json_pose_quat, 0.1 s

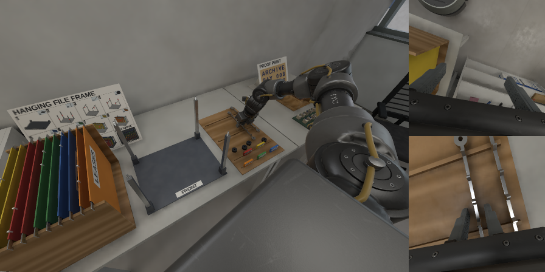R 517 -633 13, 33 -6 -94, -20 -98 0, 28. L 408 442 302, 0 0 -100, 0 100 0, 110. Base. Head -38 47. Camera 113 -49 640, 54 -42 -73, -62 -79 0
{"right": {"position": [0.517, -0.633, 0.013], "rotation": [0.015, 0.980, -0.099, 0.170], "gripper": 0.028}, "left": {"position": [0.408, 0.442, 0.302], "rotation": [0.000, 0.000, -1.000, 0.000], "gripper": 0.110}, "base": [0.000, 0.000, 0.000], "head": [-0.664, 0.820]}

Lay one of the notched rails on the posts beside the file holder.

{"right": {"gripper": 0.000}}
